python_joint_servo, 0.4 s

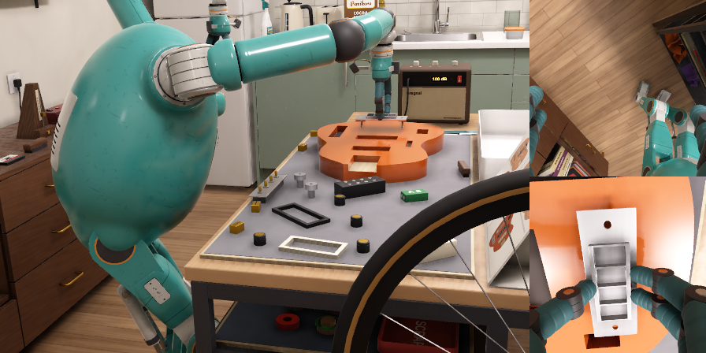R joints 116 36 -77 64 98 -90 -3, 600 -35 957, 3 3 -100, 55 83 4, 30, tips 0 -28 145, 12 19 147, -12 19 147. L joints 74 138 -48 122 -54 85 -57, 289 452 1055, 0 0 -100, 34 -94 0, 126, tips 0 75 145, 12 -74 147, -12 -74 147. Torso joints 421. Base. Camera -200 -1630 1324, 27 92 -29, 95 -30 -4
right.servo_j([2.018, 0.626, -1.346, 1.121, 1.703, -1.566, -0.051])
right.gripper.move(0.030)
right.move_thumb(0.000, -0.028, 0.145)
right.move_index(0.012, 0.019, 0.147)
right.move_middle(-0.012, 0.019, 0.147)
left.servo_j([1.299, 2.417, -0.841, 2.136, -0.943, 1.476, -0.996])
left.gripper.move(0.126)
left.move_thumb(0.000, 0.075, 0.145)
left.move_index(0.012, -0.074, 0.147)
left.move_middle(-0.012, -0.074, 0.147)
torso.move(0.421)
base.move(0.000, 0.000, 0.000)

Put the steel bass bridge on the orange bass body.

right.servo_j([2.022, 0.587, -1.346, 1.064, 1.698, -1.567, -0.068])
right.gripper.move(0.015)
right.move_thumb(0.000, 0.000, 0.134)
right.move_index(0.012, -0.004, 0.137)
right.move_middle(-0.012, -0.004, 0.137)
